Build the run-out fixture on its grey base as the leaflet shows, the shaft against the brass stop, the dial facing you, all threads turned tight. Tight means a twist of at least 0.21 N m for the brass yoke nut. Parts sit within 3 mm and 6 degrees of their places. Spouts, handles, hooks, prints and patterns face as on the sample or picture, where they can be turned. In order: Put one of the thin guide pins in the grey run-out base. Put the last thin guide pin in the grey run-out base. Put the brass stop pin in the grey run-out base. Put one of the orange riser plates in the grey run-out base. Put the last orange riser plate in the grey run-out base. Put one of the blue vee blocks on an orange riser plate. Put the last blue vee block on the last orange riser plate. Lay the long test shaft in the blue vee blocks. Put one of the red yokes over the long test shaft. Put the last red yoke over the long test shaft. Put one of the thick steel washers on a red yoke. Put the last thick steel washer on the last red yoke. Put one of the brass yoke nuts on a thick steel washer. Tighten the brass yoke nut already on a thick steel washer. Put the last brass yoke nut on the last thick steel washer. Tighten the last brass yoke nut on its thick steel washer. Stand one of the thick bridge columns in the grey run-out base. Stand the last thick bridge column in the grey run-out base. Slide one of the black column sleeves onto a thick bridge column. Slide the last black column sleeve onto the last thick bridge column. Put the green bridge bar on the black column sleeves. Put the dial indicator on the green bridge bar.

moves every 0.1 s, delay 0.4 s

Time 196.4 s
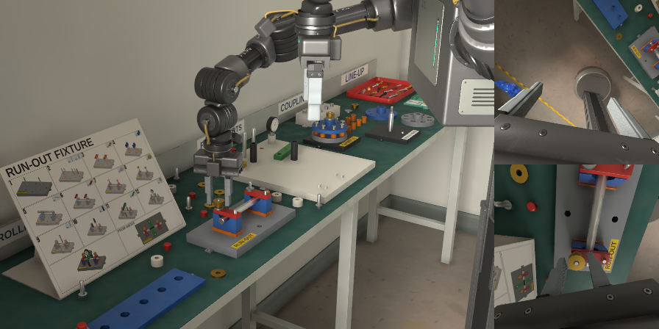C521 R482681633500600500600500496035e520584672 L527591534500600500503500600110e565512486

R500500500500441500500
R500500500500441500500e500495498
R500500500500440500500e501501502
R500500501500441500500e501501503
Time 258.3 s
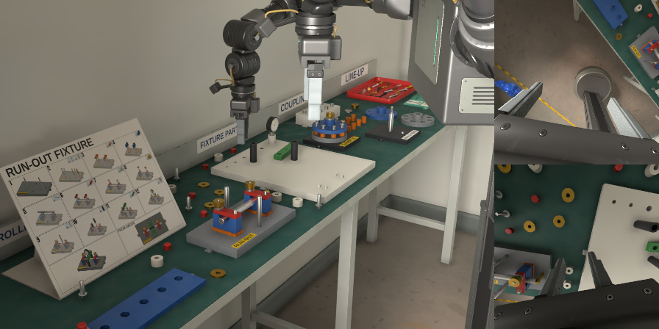C521 R498668712500600499521501598038e543570744 L527591534500600500503500600110e564512486

R509511548500503500500
R507511540501503500500
R505511526
R503509514500502500500
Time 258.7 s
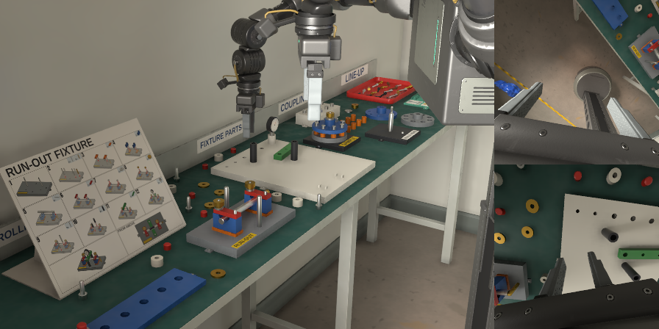C521 R502671734500600500526500597038e552571753 L527591534500600500503500600110e564512486

R501505505
hold
hold
hold
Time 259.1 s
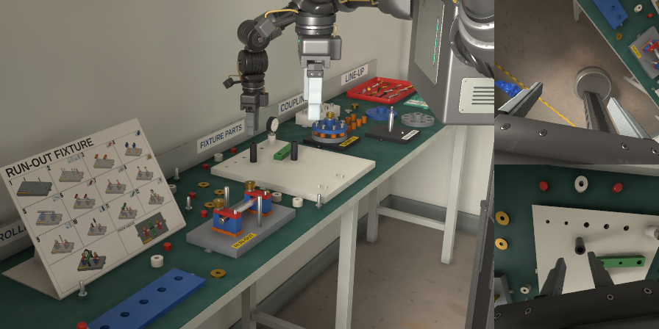C521 R505676749500600500529500596038e556574755 L527591535500600500503500600110e564512486

hold
R499499499
R499499498
hold
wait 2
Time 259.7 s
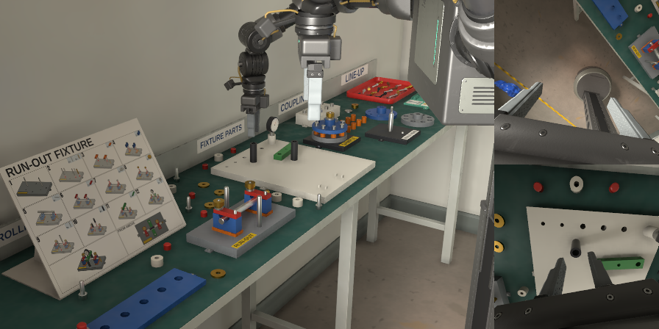C521 R505676749500600500530500595038e556574755 L527591534500600500503500600110e564512486

R501504500
R501508500
R500512500
R500514500
R500515500
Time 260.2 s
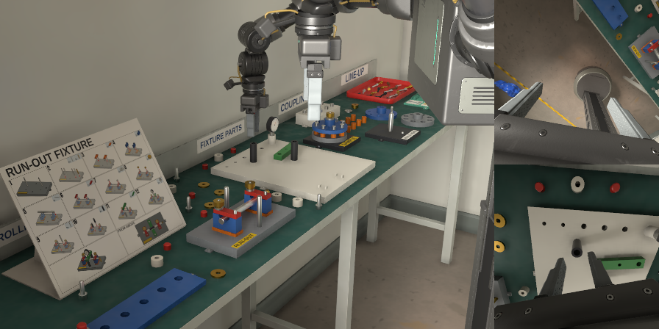C521 R504676749500600500530500595038e556574755 L527591534500600500503500600110e564512486

R501516500
R500516499
R500515500
R500512500
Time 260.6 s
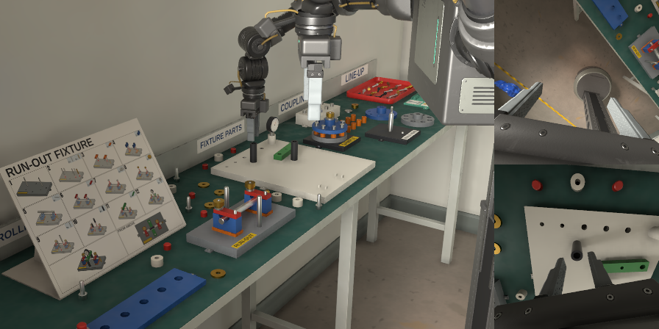C521 R505681749500600500530500595038e555577754 L527591534500600500503500600110e564512486

R500510500
hold
hold
R500500500
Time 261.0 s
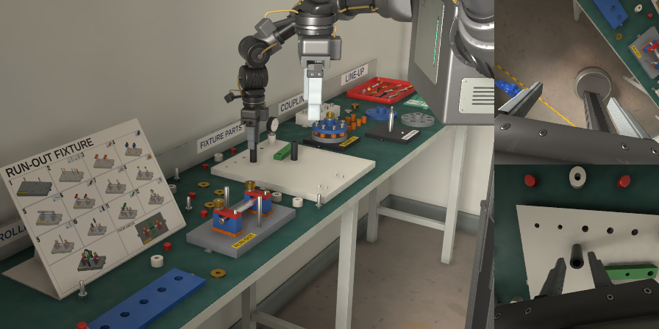C521 R505688749500600500530500595038e553581752 L527591534500600500503500600110e564512486

R500500500500500500462
hold
hold
hold
hold
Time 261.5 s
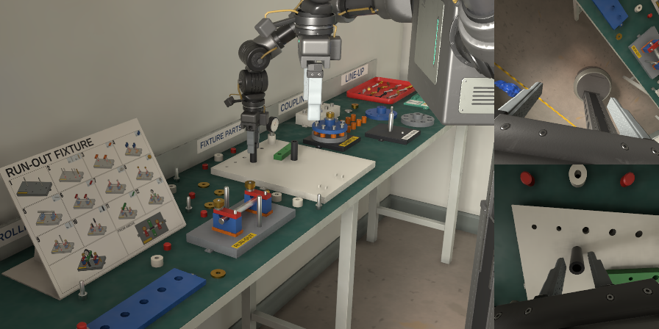C521 R505690749500600500530500595038e553582752 L527591534500600500503500600110e564512486

hold
hold
hold
R500493498e501493502
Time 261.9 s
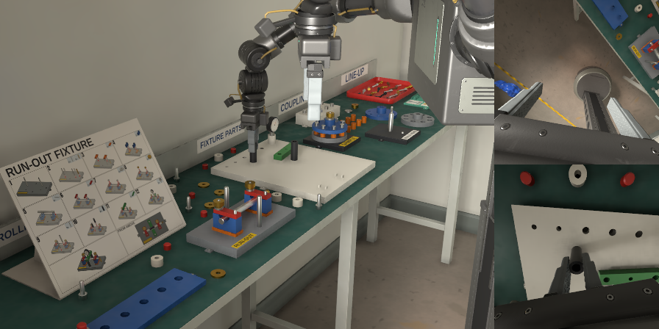C521 R505690749500600500530500595020e553582752 L527591534500600500503500600110e564512486

R500486494e500488503
R501478481
R502474467500501500500
R502475454500502500500
R502478446500503500500
R501482442500503500500
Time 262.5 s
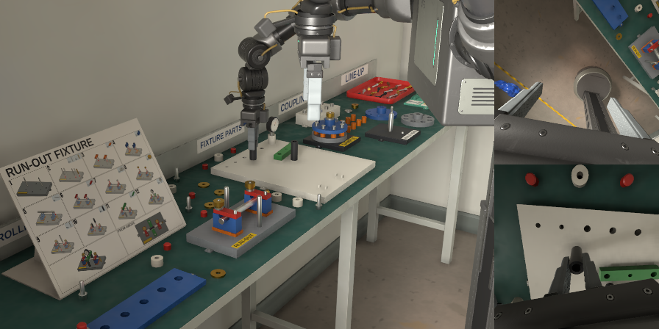C521 R505685746500600500530500595020e553578753 L527591535500600500503500600110e564512486

R501484441500503499500
R502486441500503499500e476494478
R502486441
R502486441500502500500
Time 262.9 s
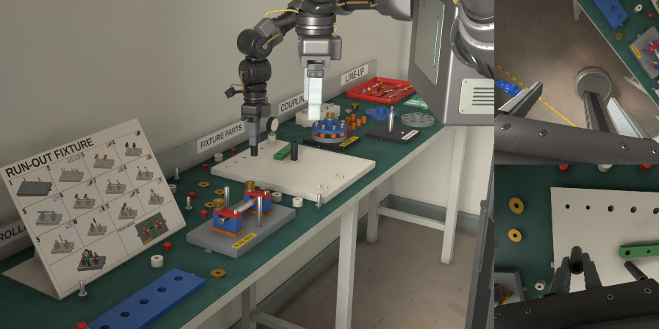C521 R505676725499600500533500594020e551575751 L527591534500600500503500600110e564512486

R501485442500503500500
R501486441499503500500
R501486442499503500500
R502486442500503500500e475493460
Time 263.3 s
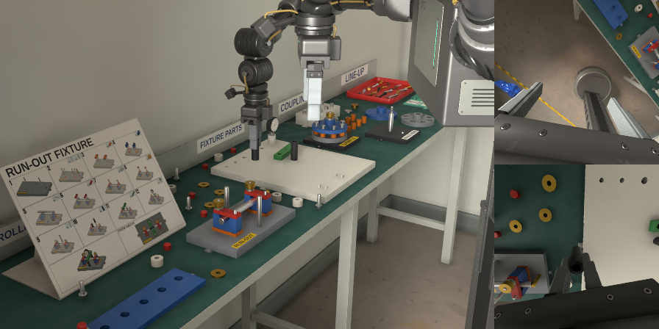C521 R506670701500600500536500593020e541573741 L527591534500600500503500600110e565512486

R502486441500503500500e474485454
R502486441500503499500e475484450
R502487441e478487449
R502489440500502500500e482485446 Le500500499
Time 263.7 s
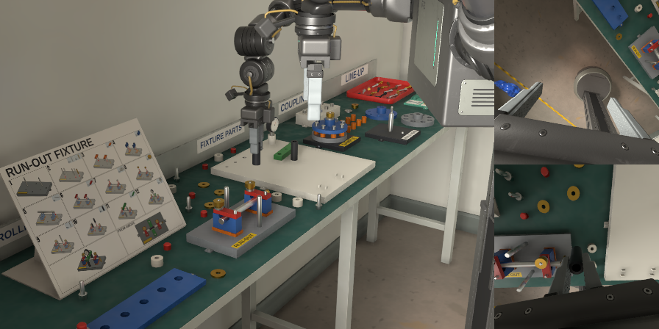C521 R506665678500600500541500591020e531571727 L527591535500600500503500600110e564512486

R502494443499503500500e487490447
R502504449499503500500e490501453
R501514459500503500500
R501519476
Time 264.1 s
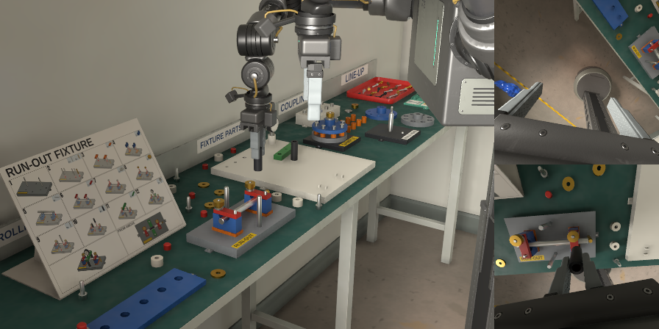C521 R506660653500600500544500590020e522565706 L527591534500600500503500600110e564512486

R500517491500502500500
R500511500499501501500
hold
hold
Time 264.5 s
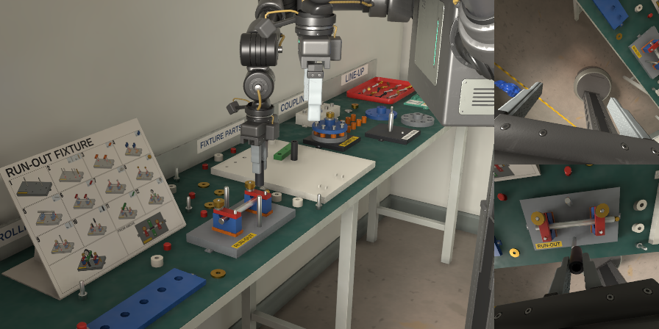C521 R507664636501600501547499588020e518568689 L527591534500600500503500600110e564512486

hold
hold
R500500499
R500502500
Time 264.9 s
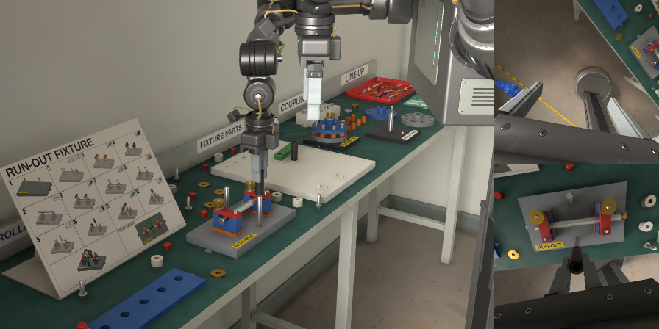C521 R507667636500600500548500588020e519570689 L527591535500600500503500600110e564512486

R501503500
R501504500
R500505500
R500506500
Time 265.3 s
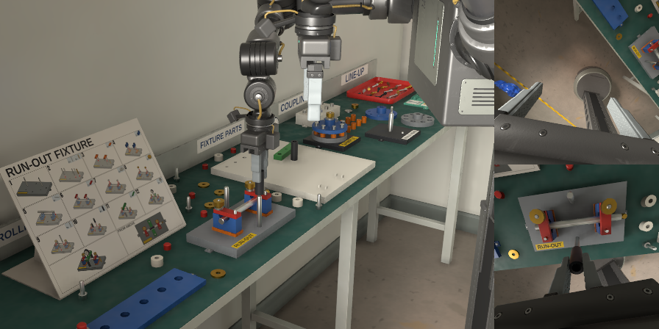C521 R507667636500600500548500588020e519571689 L527591534500600500503500600110e564512486

R500506500
R501504500
hold
hold
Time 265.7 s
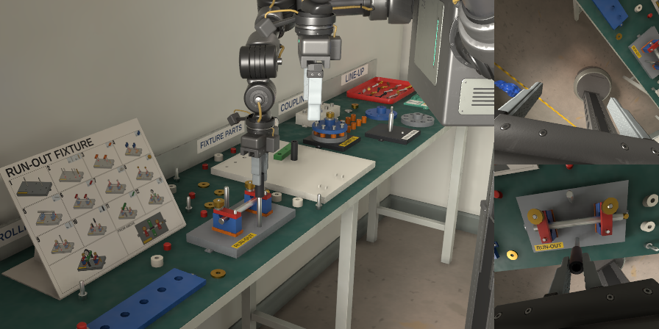C521 R507669636500600500548500588020e519572689 L527591534500600500503500600110e564512486

R500508500
R500516500
R500523500
R500526500
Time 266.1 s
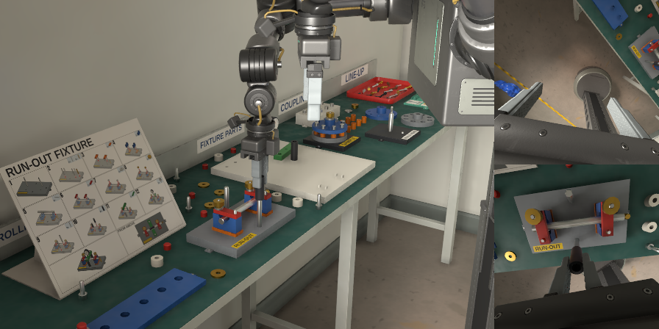C521 R507670636500600500548500588020e519573689 L527591534500600500503500600110e564512486

R500526500
R501524500
R501520500
R500515500
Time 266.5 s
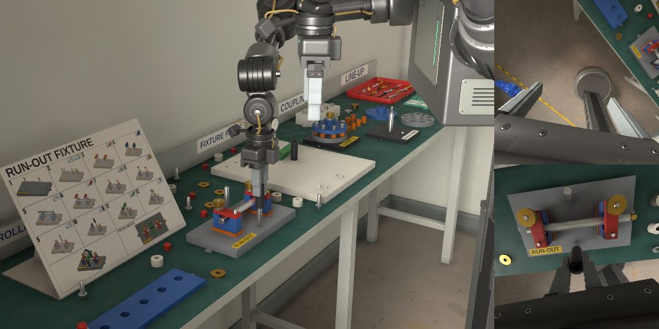C521 R507679636500600500548500588020e519579687 L527591534500600500503500600110e564512486

R500510500
R500507500500500500514
hold
hold
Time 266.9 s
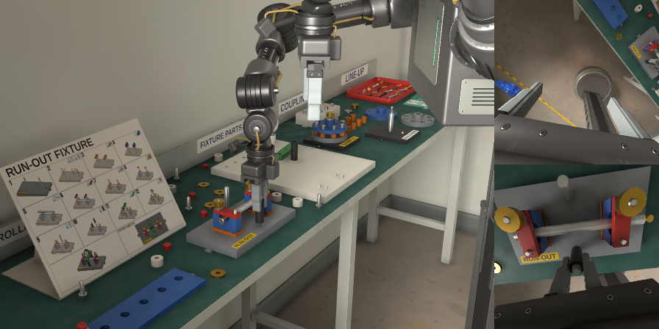C521 R507687636500600500548500588020e520585686 L527591534500600500503500600110e564512486

hold
hold
hold
R501499500
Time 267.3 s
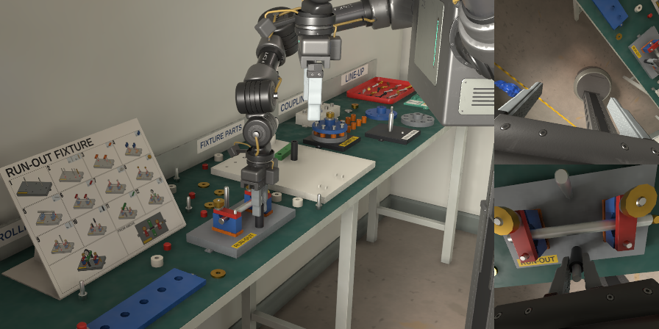C521 R507689636500600500548500588034e520587686 L527591534500600500503500600110e564512486

R501493500
R500485500
R500472501e496478504
R500460502500500500504e496470508
R502452509e497465516
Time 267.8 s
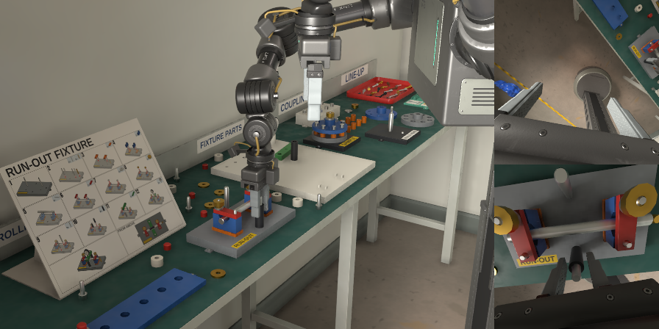C521 R507688636500600500548500588034e520586686 L527591534500600500503500600110e564512486

R505451519500499499500e499463524
R509462534500498499500
R511472545500497500500
R513487553500497500500
